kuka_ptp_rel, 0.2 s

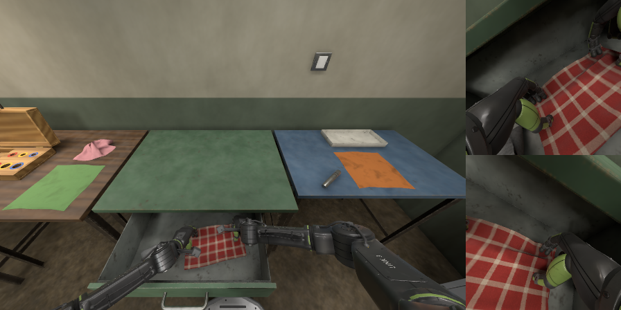R joints 45 20 -97 83 13 -54 96, 421 -9 647, -10 18 -98, 99 1 -11, 49, tips 15 15 124, 24 78 126, 6 79 125, -10 40 66, -21 39 60. L joints 4 40 -50 98 -6 -39 70, 382 179 643, 6 -17 -98, -100 0 -6, 38, tips 15 -21 124, 21 -74 126, 4 -74 125, -12 -75 122, -28 -77 109. Torso joints 435. Base. Head 0 41. Camera 105 1 1412, 75 0 -66, 0 -100 0

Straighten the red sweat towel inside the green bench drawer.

R: PTP_REL {A1 0.04, A2 0.03, A3 0.02, A4 0.05, A5 0.06, A6 -0.02, A7 -0.04}
R: GRIP(49.4)
L: PTP_REL {A1 0.07, A2 0.01, A3 -0.03, A4 0.06, A5 0.08, A6 -0.08, A7 -0.04}
L: GRIP(40.4)
